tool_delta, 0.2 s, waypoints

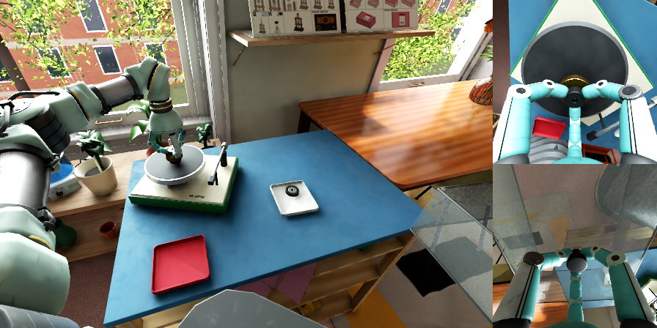R 455 231 119, 0 100 0, -91 0 41, 15, tips 0 -13 144, 14 10 144, -13 9 145. L -235 404 570, 0 100 0, 41 0 91, 24, tips 0 20 132, 18 -9 132, -18 -10 132. Base. Head 24 38. Camera 533, 0 62 79, 100 0 0

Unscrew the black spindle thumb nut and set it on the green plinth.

R500500498500500500527t502529481i454476436m546476446 L500499498500500421485t500494496i489505493m511507493 B500500500
